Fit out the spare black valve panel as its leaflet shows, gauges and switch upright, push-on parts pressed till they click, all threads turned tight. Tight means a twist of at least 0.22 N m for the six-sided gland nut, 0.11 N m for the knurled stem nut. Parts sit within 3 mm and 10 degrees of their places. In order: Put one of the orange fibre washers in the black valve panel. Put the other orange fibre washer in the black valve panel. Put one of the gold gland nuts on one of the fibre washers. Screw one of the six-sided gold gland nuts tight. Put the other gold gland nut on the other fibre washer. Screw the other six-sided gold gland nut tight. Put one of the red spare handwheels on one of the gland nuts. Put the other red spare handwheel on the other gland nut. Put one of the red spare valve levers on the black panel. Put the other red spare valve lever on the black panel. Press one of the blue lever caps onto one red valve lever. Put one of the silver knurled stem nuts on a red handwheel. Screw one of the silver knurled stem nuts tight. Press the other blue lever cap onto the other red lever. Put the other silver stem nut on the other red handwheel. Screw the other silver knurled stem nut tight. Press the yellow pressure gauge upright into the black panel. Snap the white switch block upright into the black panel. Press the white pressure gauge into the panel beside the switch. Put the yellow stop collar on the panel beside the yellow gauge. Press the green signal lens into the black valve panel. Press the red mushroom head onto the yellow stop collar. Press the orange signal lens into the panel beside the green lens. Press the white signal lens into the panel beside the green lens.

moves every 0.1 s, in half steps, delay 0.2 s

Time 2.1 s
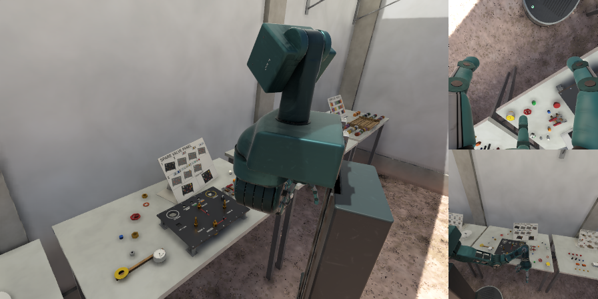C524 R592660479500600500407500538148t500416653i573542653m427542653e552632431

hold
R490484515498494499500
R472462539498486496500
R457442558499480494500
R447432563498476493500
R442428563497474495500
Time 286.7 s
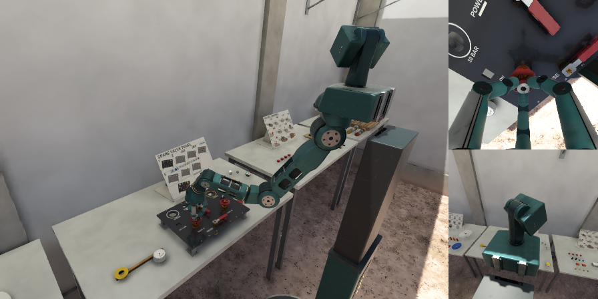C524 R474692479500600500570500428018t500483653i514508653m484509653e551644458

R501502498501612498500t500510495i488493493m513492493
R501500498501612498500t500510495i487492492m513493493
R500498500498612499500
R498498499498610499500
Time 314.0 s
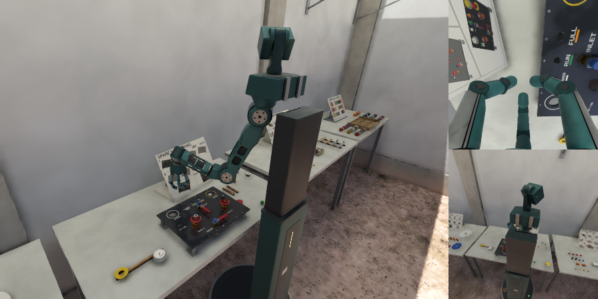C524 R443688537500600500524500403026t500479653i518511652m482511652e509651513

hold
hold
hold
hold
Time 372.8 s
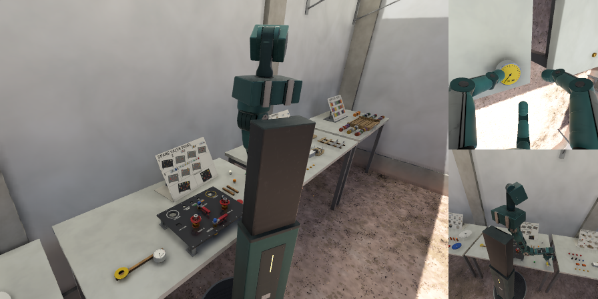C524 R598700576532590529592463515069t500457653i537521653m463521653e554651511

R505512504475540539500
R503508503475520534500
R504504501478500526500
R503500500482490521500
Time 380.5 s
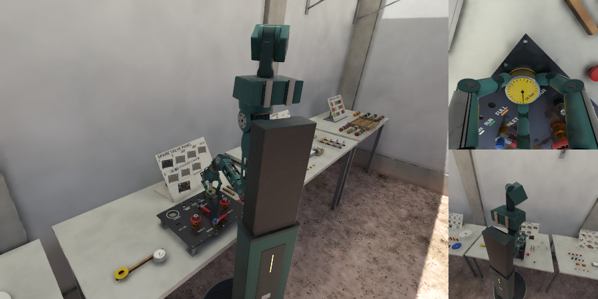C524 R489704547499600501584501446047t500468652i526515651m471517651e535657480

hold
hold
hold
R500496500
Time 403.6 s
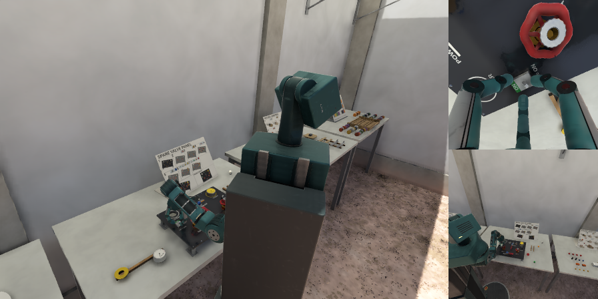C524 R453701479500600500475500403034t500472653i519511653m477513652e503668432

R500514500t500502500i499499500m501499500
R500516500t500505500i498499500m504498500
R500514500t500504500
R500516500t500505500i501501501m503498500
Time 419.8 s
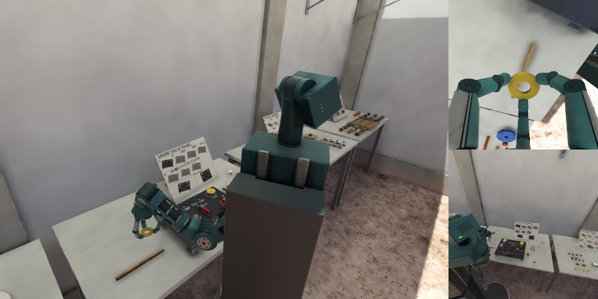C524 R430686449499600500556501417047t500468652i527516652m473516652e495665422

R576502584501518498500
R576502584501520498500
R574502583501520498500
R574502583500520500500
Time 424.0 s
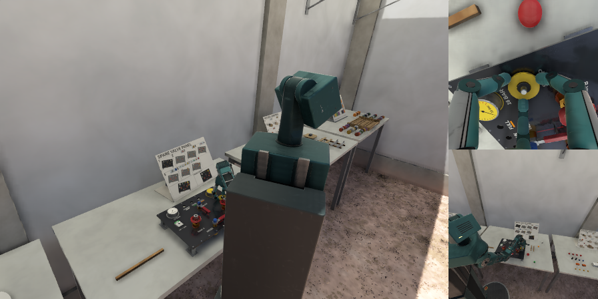C524 R507705535500600500493500400047t500468652i528516652m473516652e529665459

Rt500498500i502501500m498501500
Rt500498500i502501500m498501500
Rt500497500i503502500m497502500
Rm496502500
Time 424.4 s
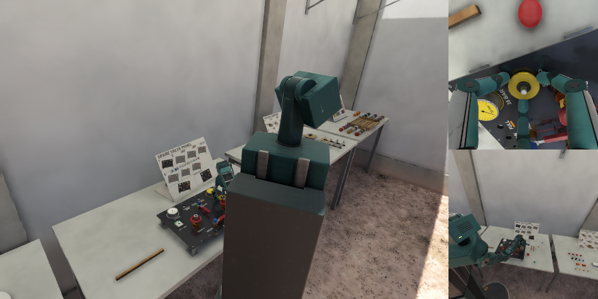C524 R507705535500600500493500400051t500466652i529517652m471517652e529665459

Ri503502500
hold
R500492500t500504500i497498500m503498500
R500470500t500509500i491495500m508495500
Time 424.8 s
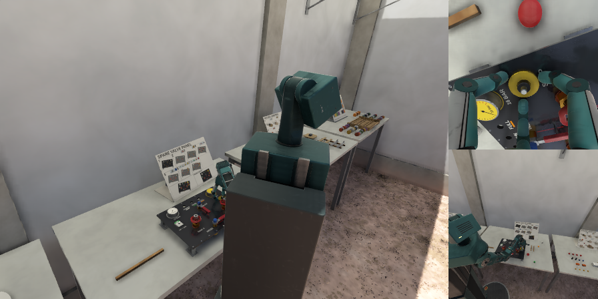C524 R507705535500600500493500400058t500463652i532519652m468519652e529665459

R512452502500502500500t500502500i497498500m503498500
R546454507500510500500t500500501
R582468514500518500500t500504500i497498500m503498500
R604488516500520500500t500505500
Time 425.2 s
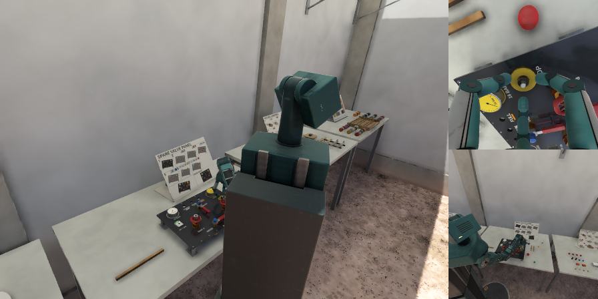C524 R510697536500600500490500400048t500467652i528516652m472516652e530664461

R609506516500522500500t500505500
R611516517500522500500t500502499i498499499
R609518516500522500500t500501500i499500500
R609518516500522500500t500502500i498499500m502499500
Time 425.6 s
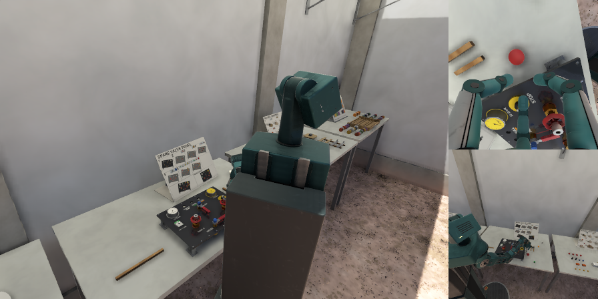C524 R530696539500600500476500403039t500473653i524514652m476514652e537665462

R609520516501522498500t500505499i494497498m506497498
R607522516501520498500t500499500i500500501m501500500
R595528514501518498500i501501501
R572534511500514500500t500497501
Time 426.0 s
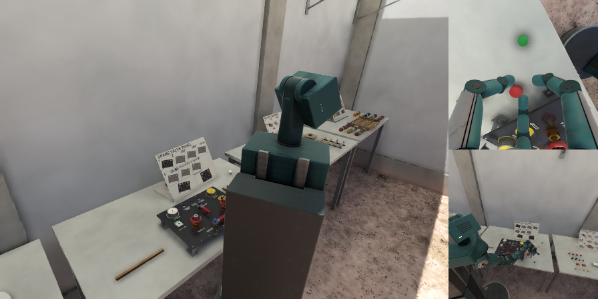C524 R556701543500600500460500409031t500476652i521512651m479512651e550664464

R546532507500510500500
R523518504
hold
hold
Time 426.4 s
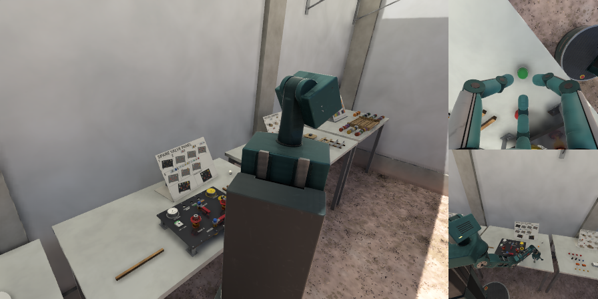C524 R567707545499600500453500412036t500473653i523513653m477513652e555664465

R498500499
hold
hold
R500508500
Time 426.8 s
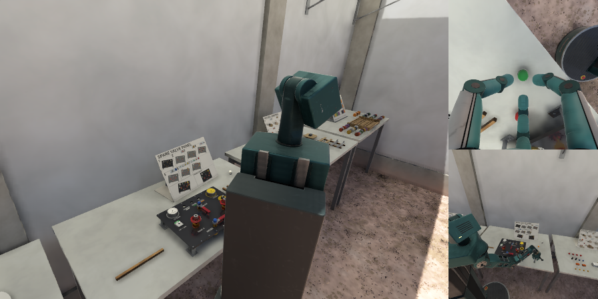C524 R567707545500600500453500412036t500473653i523513653m477513652e554664465

R500518500
R498526499
R499530502
R499530502
R500526500501500498500t500502500i499499500
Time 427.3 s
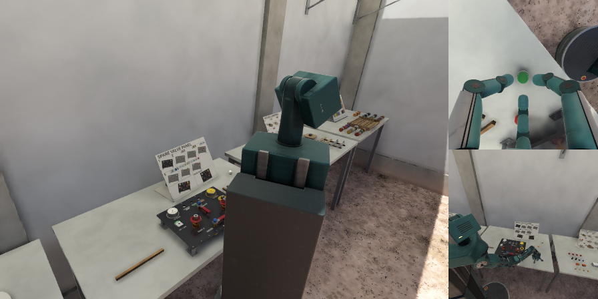C524 R567711544500600500453500412036t500473653i523513653m477513652e554664464

R498518499t500506500i495497500m504498501
R498512499
R500506500t500506500i495497500m504498500
Rt500506500i495497500m505497500
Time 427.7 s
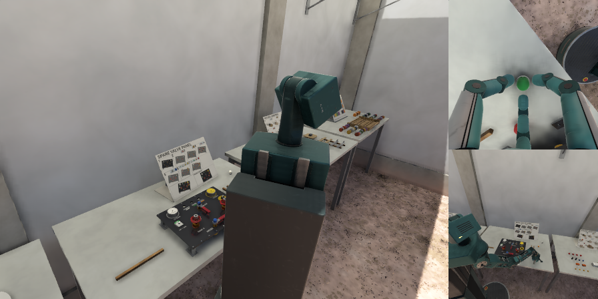C524 R567716545500600500453501412031t500477653i520512653m479512653e554665463

R501502498t500506500i495497500m505497500
R500502500t500506500i495497500m505497500
R500502500t500503498i496498498m504498498
Rt500512493i484491490m516491490
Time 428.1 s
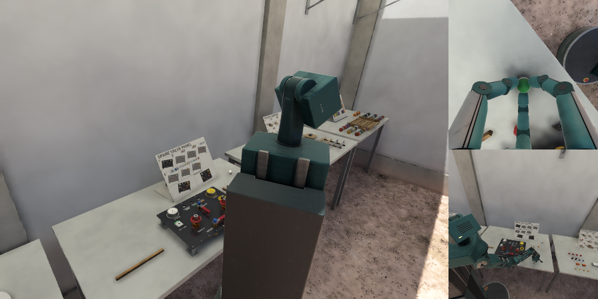C524 R567717545500600501453501412021t500483653i516509653m483510653e554665463

Rt500522487i473484481m527484481
Rt500526484i468482475m532482475
Ri469482476m531482476
R500480500
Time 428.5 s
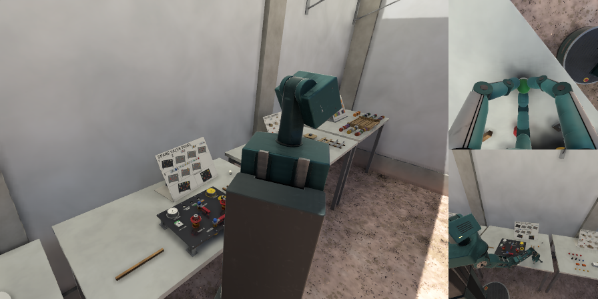C524 R567717545500600500453501412016t500485652i514508652m484509652e554665463

R498452499m531482477
R488426498500498500500
R473412495499494502500
R448416493497490500500
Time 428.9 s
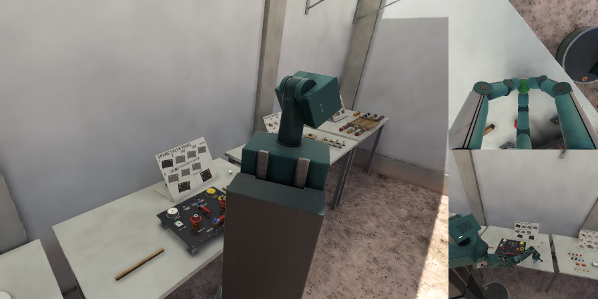C524 R567711544500600501453501412016t500485652i514508652m484509652e554665463

R427432488498486499500
R409456484498482499500
R400476482499478502500
R396488481499478502500
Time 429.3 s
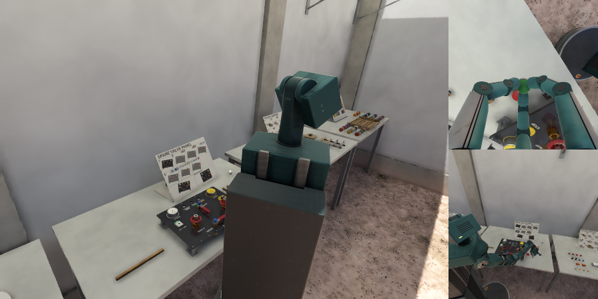C524 R552694542501600501462501407016t500485652i514508652m484509652e547663465

R396492481500478500500
R396494481500478500500
R395496482499478502500
R395496482499478502500
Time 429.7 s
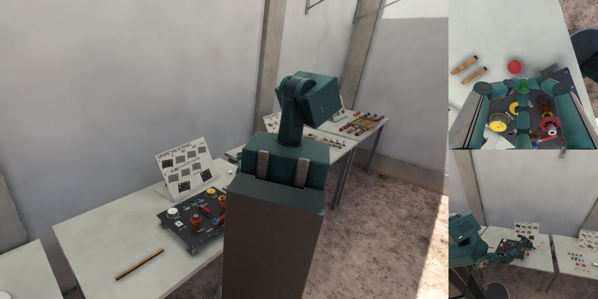C524 R530692538501600501478501402016t500485652i514508652m484509652e538664463

R396494481500478500500
R396494481500478500500
R396496481499478502500
R396496481499478502500
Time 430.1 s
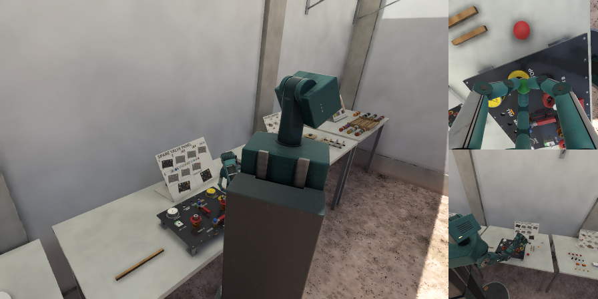C524 R507691534501600500494500400016t500485652i514508652m484509652e528663461

R395494482500478500500
R395496482502480501500
R396500481500480503500
R400510482499480502500
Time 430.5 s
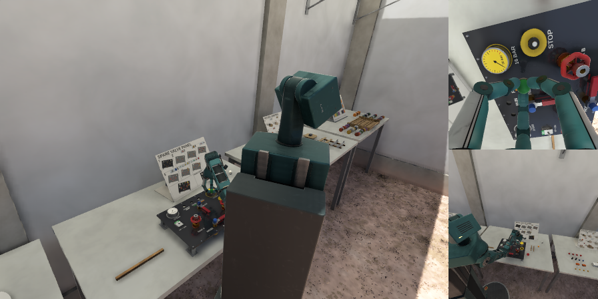C524 R485690530501600500510500400016t500485652i514508652m484509652e517659460

R405522483500482500500
R428536487502488501500
R458544491502492501500
R483534496
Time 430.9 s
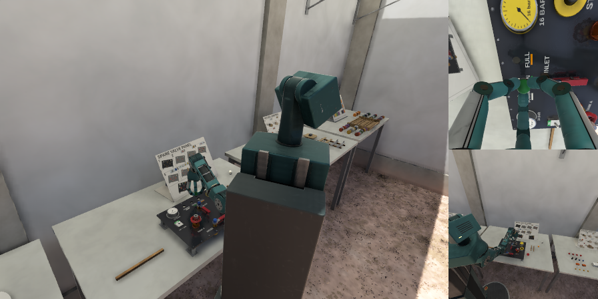C524 R465694526501600500522500403016t500485652i514508652m484509652e508654459

hold
hold
hold
hold
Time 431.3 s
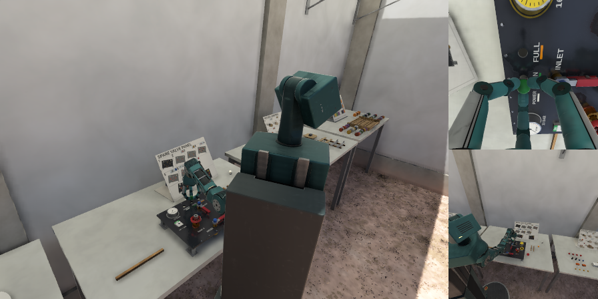C524 R463699525501600500524500403016t500485652i514508652m484509652e508655458

R500504500
R502508501
R502512501
R500512500
R500512500
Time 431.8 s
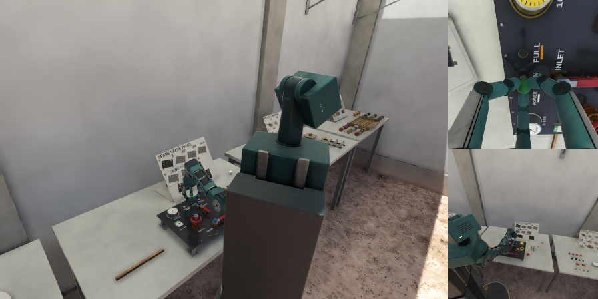C524 R463700525500600500524500403016t500485652i514508652m484509652e508655458

R500510500
R500512500
R500512500t500524486i469483476
R502516501
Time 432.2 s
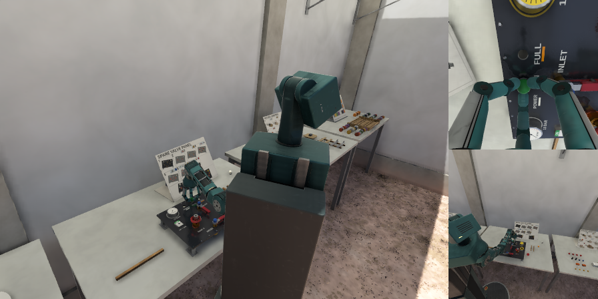C524 R463702526500600500524500403016t500485651i514508652m484509652e508655458

R500514503
R500514500
R500520500
R502524501
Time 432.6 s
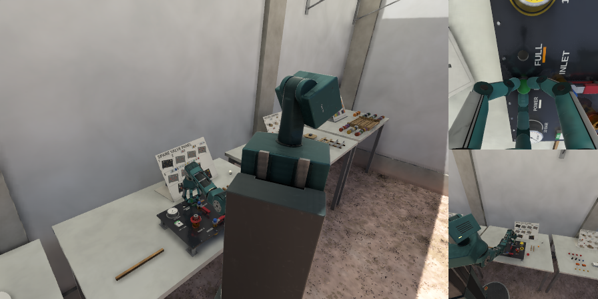C524 R463704525500600501524501403016t500485651i514508652m484509652e508656458

R502528501
R502530501
R499504504498500499500
hold
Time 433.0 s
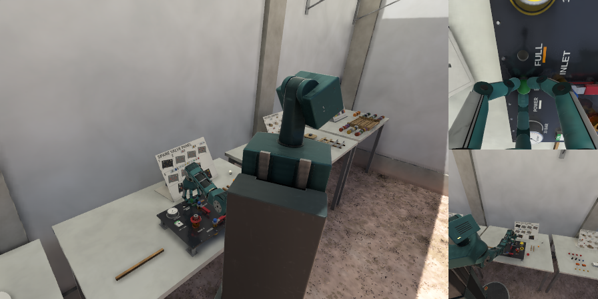C524 R463704525500600501524501403016t500485651i514508651m484509652e508656458

R499506504
hold
hold
hold
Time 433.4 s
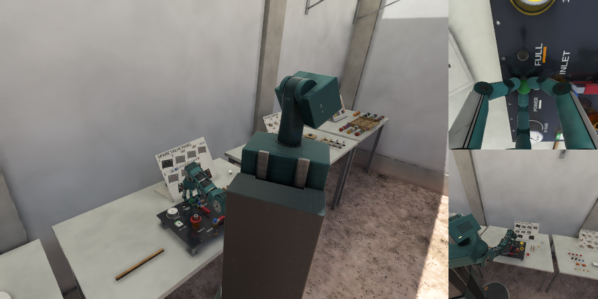C524 R463704525500600501524501403016t500485651i514508652m484509652e508656458

R502498501
R502492501
hold
R502492501
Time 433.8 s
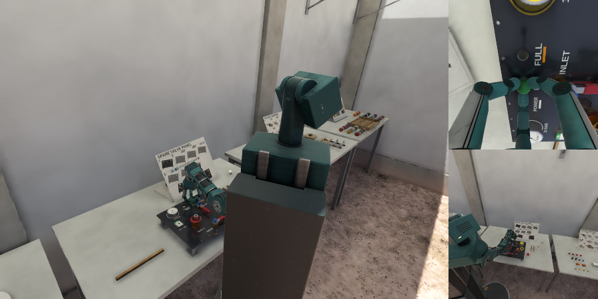C524 R463704525500600500524500403016t500485652i514508652m484509652e509656457

hold
hold
R501498498
hold
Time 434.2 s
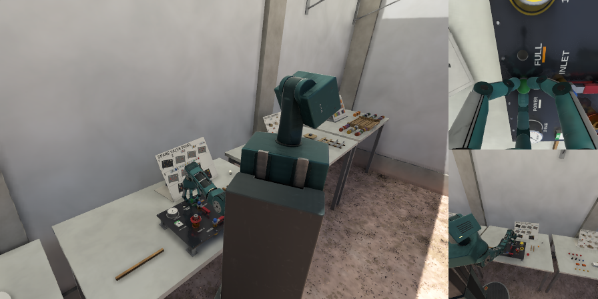C524 R463704525500600500524500403016t500485652i514508652m484509652e509656457

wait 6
Rt500518490i477487485m523487485
Rt500505498i493496497m507496497
Rt500499500i501500500m499500500
R501500498t500499500
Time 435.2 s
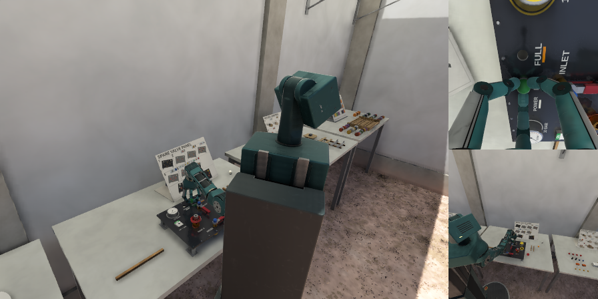C524 R463704525500600501524501403016t500485652i514508652m484509652e509656457

Rt500499499i501501499m499501499
Rt500498499i501501499m499501499
Rt500494500i505503500m495503500
R500500500t500493500
Rt500495501m497502501
Ri502501500
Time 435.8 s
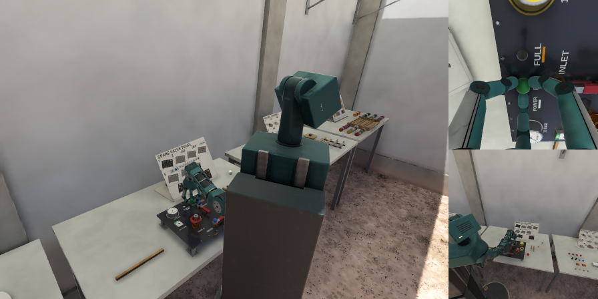C524 R463704525500600501524500403027t500479652i518511652m480512652e509656457

R502492501t500496500i504502500m498501500
R507466504500504500500t500491500i509505500m493504500
R524446509500510500500
R558450518500524500500
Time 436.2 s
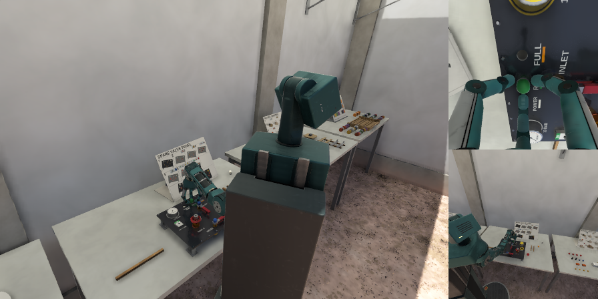C524 R463702525500600500524500403036t500473652i522513652m477513653e509656458

R592470524499538502500t500498500
R609488529497546500500
R611494530498546499500
R609498529498546499500
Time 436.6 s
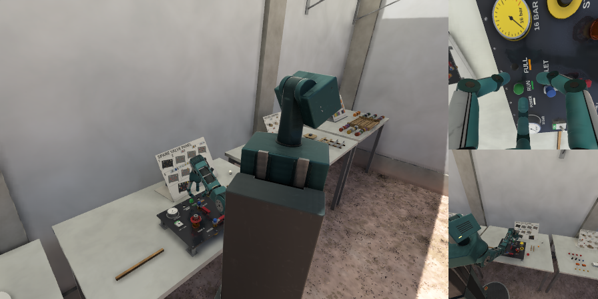C524 R477694529499600501503501400051t500466652i529517652m471517653e515657460

R609498529500548500500
R609498529501548498500
R609500529500548497500
R608506530498548499500
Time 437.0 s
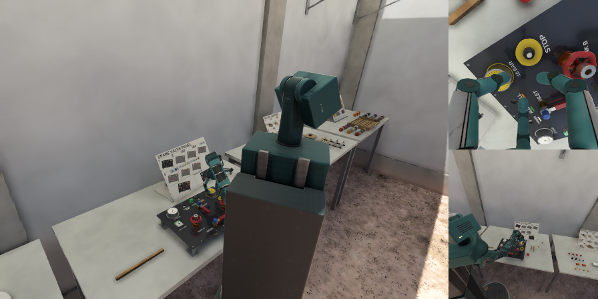C524 R501693536499600500468500405051t500466652i529517652m471517653e524659464

R605516530500546500500
R596538526500540500500
R580556520501534498500
R549562513500522497500
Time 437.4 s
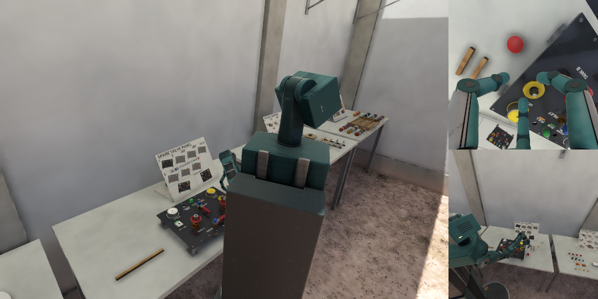C524 R524696542499600500438500421051t500466652i529517652m471517653e532657468

R522554505500510500500
R506532502
hold
R500500500501500498500
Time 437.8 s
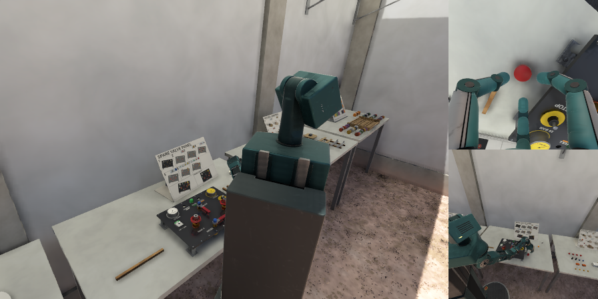C524 R533706545499600500428499431051t500466652i529517652m471517653e535658469

hold
hold
R498510499
R498520499
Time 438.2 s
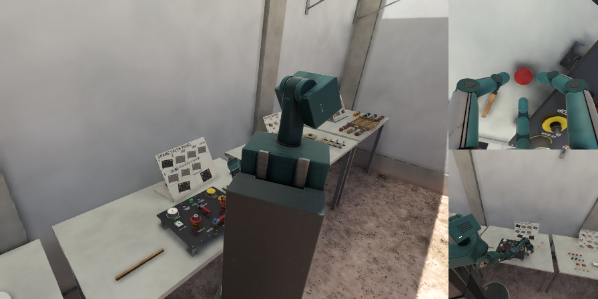C524 R533708545500600500428500431051t500466652i529517652m471517653e535658469

R500528500
R500530500
R500528500
R500524500t500503500i498499500m503498500
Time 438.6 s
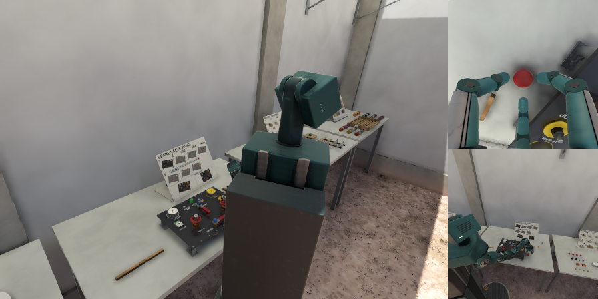C524 R533712545500600500428500431051t500466652i529517652m471517653e535659468

R500516500t500505500i496498500m505497500
R500508500t500505500
R500504500t500505500i496498500m505497500
R500504500t500505500i496498500m505497500
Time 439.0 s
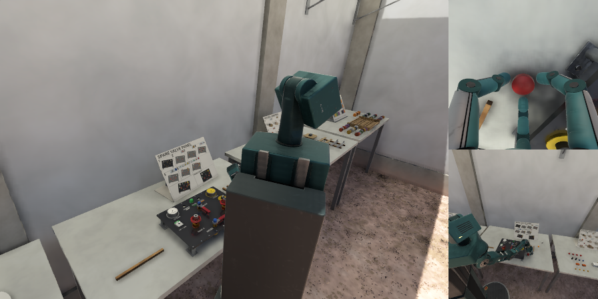C524 R533717545500600500428500431045t500469652i527516652m474515653e535659468

Rt500505500i496498500m505497500
R500502500t500502500i496498500m502499500
Ri500500501m502499499
Rt500511496i488493495m514492493
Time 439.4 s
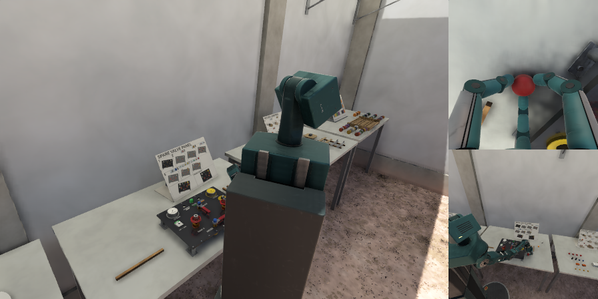C524 R533718545500600500428500431036t500474653i523513652m478513653e535659468

Rt500521491i476486487m526485485
Rt500527485i468482478m533481477
R501496498t500521489i475486485m527485484
R500472500t500518491i478488488m524486486
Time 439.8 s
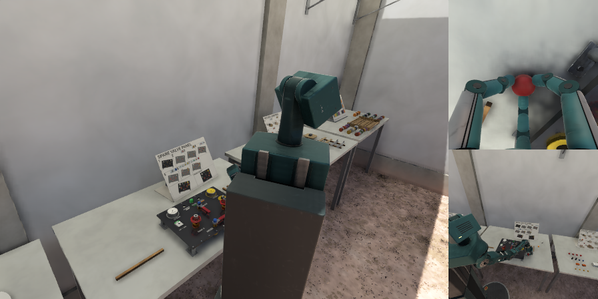C524 R533718545500600500428500431032t500476652i522513652m479512652e535659468

R496444499500498500500t500518492m524486487
R484420494500490500500
R469412487500482500500t500520491i477487487m526485485
R454424483500474500500t500522489i474485484m529483482
